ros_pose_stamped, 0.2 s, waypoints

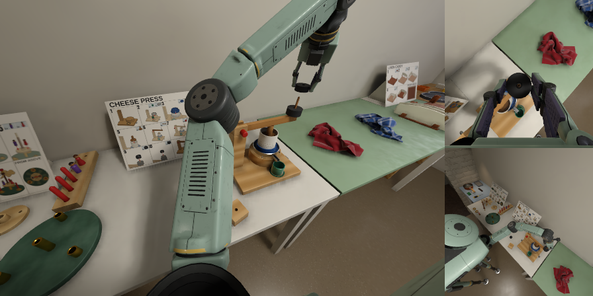R 643 -494 348, 32 -32 -89, -71 -70 0, 47. Base. Head -21 40. Camera 235 -31 507, 71 -27 -64, -36 -93 0
pose: {position: {x: 0.6429, y: -0.4941, z: 0.3477}, orientation: {x: 0.896, y: -0.378, z: 0.215, w: 0.088}}
gripper: {position: 0.0472}
base: {forward: 0.0000, left: 0.0000, turn_left: 0.000}
head: {pan: -0.366, tilt: 0.699}

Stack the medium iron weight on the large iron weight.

pose: {position: {x: 0.6429, y: -0.4941, z: 0.3377}, orientation: {x: 0.896, y: -0.378, z: 0.213, w: 0.090}}
gripper: {position: 0.0380}
base: {forward: -0.0001, left: 0.0002, turn_left: 0.000}
